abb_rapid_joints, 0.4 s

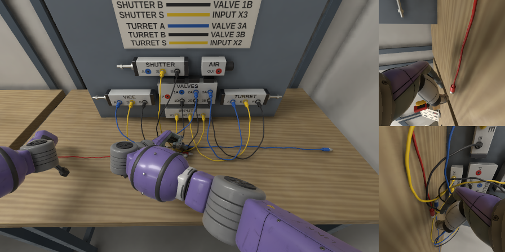R joints 71 -16 -73 51 -22 -105 37, 532 19 38, 3 -83 -56, 100 3 1, 10, tips 15 29 124, 15 64 125, 6 44 74, -10 40 66. L joints 74 65 -80 86 1 -63 42, 529 541 38, -1 83 -56, -100 -1 -1, 9, tips 15 -29 124, 15 -64 126, 6 -43 74, -10 -40 66. Torso joints 440. Base. Head 0 45. Camera 164 0 527, 71 0 -70, 0 -100 0
T_ROB_R: MoveAbsJ [71.3,-16.3,-72.9,51.4,-21.6,-104.7,36.7], vmax, fine, tool0;
T_ROB_R: g_MoveTo 9.8;
T_ROB_R: Set_thumb [15.3,29.2,124.0];
T_ROB_R: Set_index [15.1,64.4,125.4];
T_ROB_R: Set_middle [5.9,43.5,73.7];
T_ROB_R: Set_ring [-10.1,40.0,65.6];
T_ROB_L: MoveAbsJ [74.0,64.6,-80.2,85.9,0.6,-63.2,42.5], vmax, fine, tool0;
T_ROB_L: g_MoveTo 9.3;
T_ROB_L: Set_thumb [15.4,-29.2,124.2];
T_ROB_L: Set_index [15.4,-63.8,125.6];
T_ROB_L: Set_middle [6.2,-43.4,74.0];
T_ROB_L: Set_ring [-9.8,-40.0,65.8];
Set_torso [440.0];
Set_base [0.0,0.0,0.0];
Set_head [0.0,44.7];

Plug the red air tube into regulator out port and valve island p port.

T_ROB_R: MoveAbsJ [71.8,-16.4,-73.2,50.9,-20.8,-104.0,37.0], vmax, fine, tool0;
T_ROB_R: g_MoveTo 9.2;
T_ROB_R: Set_thumb [16.1,30.0,123.9];
T_ROB_R: Set_index [14.8,64.5,125.2];
T_ROB_R: Set_middle [6.2,43.4,73.9];
T_ROB_R: Set_ring [-10.1,40.1,65.4];
T_ROB_L: MoveAbsJ [73.8,64.4,-80.2,85.7,0.4,-63.1,42.7], vmax, fine, tool0;
T_ROB_L: g_MoveTo 9.4;
T_ROB_L: Set_thumb [15.7,-29.8,124.8];
T_ROB_L: Set_index [15.3,-63.6,125.5];
T_ROB_L: Set_middle [6.1,-43.5,74.2];
T_ROB_L: Set_ring [-9.8,-40.1,65.7];
Set_base [0.0,-0.2,0.0];
